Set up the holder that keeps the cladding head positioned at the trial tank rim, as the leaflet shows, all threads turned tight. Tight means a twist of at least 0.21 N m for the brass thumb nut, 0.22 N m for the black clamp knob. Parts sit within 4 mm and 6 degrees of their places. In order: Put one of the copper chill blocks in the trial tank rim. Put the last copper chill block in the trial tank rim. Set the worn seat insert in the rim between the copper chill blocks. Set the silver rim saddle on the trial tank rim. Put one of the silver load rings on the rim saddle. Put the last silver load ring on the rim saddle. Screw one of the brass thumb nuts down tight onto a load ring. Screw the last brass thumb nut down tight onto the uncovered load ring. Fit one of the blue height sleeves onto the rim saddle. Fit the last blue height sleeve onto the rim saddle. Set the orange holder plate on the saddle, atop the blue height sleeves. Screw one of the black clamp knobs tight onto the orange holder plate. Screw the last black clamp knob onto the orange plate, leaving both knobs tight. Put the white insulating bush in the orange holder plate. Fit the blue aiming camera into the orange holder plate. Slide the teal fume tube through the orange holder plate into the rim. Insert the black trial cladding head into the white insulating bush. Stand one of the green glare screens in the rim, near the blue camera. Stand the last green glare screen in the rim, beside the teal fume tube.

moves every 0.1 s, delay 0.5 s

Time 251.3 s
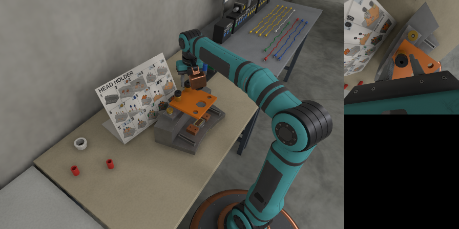C546 R524688480500600500598500519034

R501499499500561500500
R501499499500566500500
R501499499500568500500
R501499499500568500500
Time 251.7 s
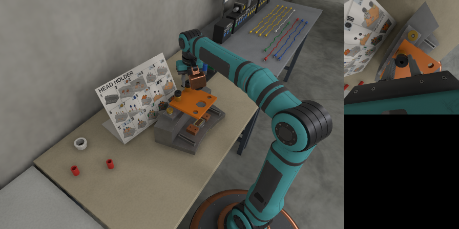C546 R524688480500600500599500517033

R501499499500568500500
R501499499500568500500
R501499499500569500500
R501499499501569500500
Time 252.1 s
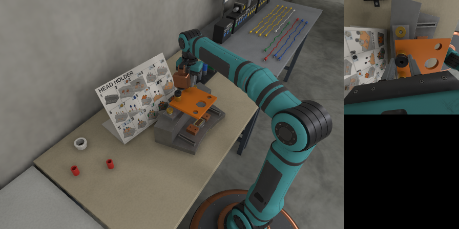C546 R524688480500600500586500449033

R501499499501568500500
R501499499501568500500
R501499499501568500500
R501499499501569500500
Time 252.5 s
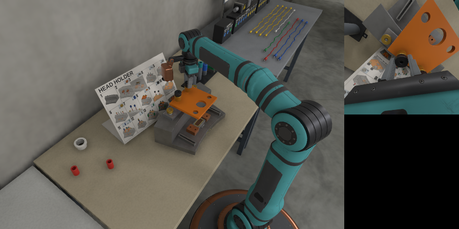C546 R524688480500600500522500402033

R501499499501569500500
R501499499501568500500
R501499499501568500500
R501499499500568500500
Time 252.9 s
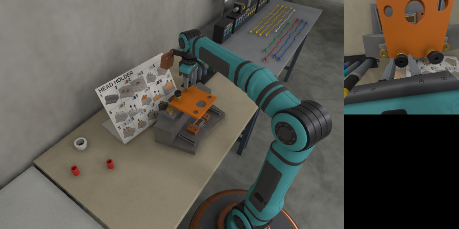C546 R524688480500600500443500418033

R501499499500568500500
R501499499500568500500
R501499499500569500500
R501499499500569500500
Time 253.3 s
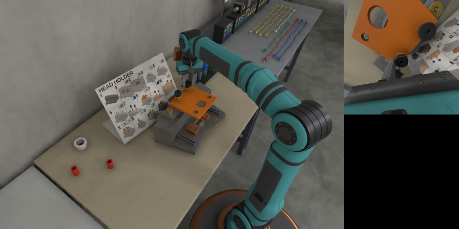C546 R524688480500600500401500486033

R501499499500569500500
R501499499500568500500
R501499499500568500500
R501499499500568500500
